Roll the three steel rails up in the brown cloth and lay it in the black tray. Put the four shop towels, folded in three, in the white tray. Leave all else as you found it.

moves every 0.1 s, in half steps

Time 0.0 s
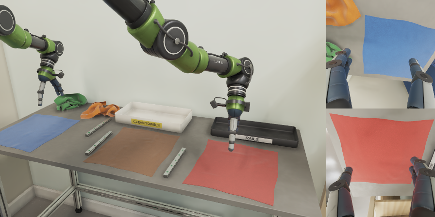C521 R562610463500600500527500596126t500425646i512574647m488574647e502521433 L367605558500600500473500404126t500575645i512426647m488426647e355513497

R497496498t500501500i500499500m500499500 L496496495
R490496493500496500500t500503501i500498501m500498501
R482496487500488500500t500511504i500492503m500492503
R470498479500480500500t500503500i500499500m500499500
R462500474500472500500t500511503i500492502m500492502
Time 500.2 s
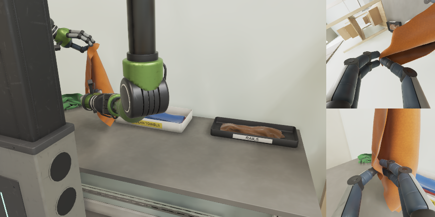C521 R426592529474509596595486527000t500492647i512505648m488506648e491552407 L426541540597523493484583553000t500507642i512490645m488492646e386552458

R555494484492504473500 L502504501488472499500
R556494486492504473500 L502504501488470499500
R556494486491504472500 L500504500487470498500
R558494487492504470500 L500504500487470498500
R558496487492504470500 L502504501487468498500
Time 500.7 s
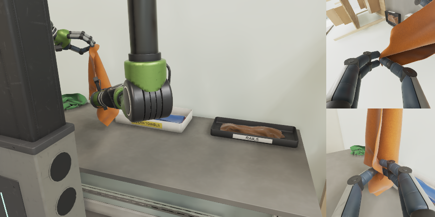C521 R437591526478519596592471527000t500492647i512505648m488506648e493551399 L427542541597523510476588542000t500507642i512490645m488492646e387552452

R558494487492504470500 L502504501487468498500
R558490487490504469500 L502504501487466498500
R558484487490504466500 L502504501487466498500
R558478489490504466500 L500504500487466498500
R558474489490506466500 L500504500485464497500i500510496
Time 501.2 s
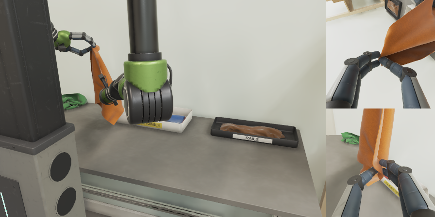C521 R448589524485528595584453527000t500492647i512505648m488506648e493551394 L427543542593523529469591527000t500506642i512491645m488493645e387552444

R559468492490506466500i500485492 L502504501484464499500
R558462494490506466500 L502504501484464499500i500510496
R555458494490504466500 L502504501486464500500
R554456496490504466500 L502504501487464498500
R551454497490504466500i500485493 L502504501485464497500
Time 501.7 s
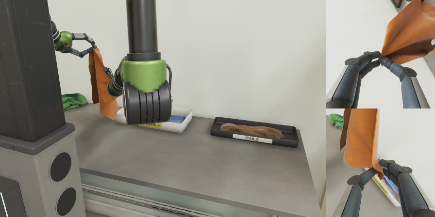C521 R459583523494537593573438529000t500493647i512505648m488506648e493550392 L427544543584526547465593510000t500506642i512491645m488493645e386551437

R546452498491504464500 L502502501485464497500
R539452500490506466500 L502504501485464497500
R535452502491506467500 L503504502487466498500
R531452504491504467500 L502504504487466498500
R529452503491504467500 L502504504486466500500i500510496m500510496
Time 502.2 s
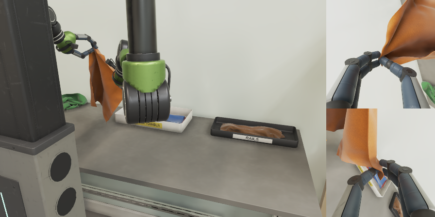C521 R467574524506543590558425532000t500493647i512505648m488506648e492551396 L427545544571530563467594493000t500506642i512492645m488493645e384550434

R527450504491504467500 L502504504486468500500
R527450504490506469500 L502504504487468498500
R524450504490504469500 L502504504487468498500m500510495
R523448506492504470500 L503504502487470498500
R520450506491504472500 L503504502487470498500
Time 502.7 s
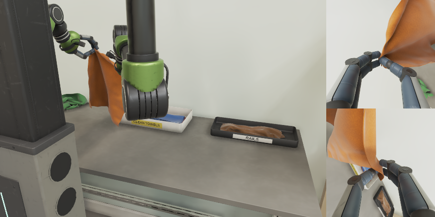C521 R472565525517546587542416536000t500493647i512505648m488506648e491552403 L427546546557536574471593477000t500506642i512492646m488493646e382550435

R517448507492504473500 L502504504487472498500
R514450507491504474500 L502504504490472498500
R513452506493504475500 L502504504490474498500
R511452508493504475500 L503504502490476498500
R510454507494502477500 L502504504491476499500
